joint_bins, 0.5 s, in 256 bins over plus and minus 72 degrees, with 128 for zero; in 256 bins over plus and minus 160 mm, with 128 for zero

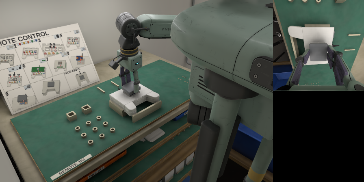R joints 56 105 -66 131 -70 101 -19, 566 58 110, 11 -8 -99, 98 14 10, 52. Torso joints 583. Base. Camera -83 432 551, 72 -44 -53, -53 -85 -1

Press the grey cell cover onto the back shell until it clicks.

128 127 126 129 126 127 127 92 128 128 128 128
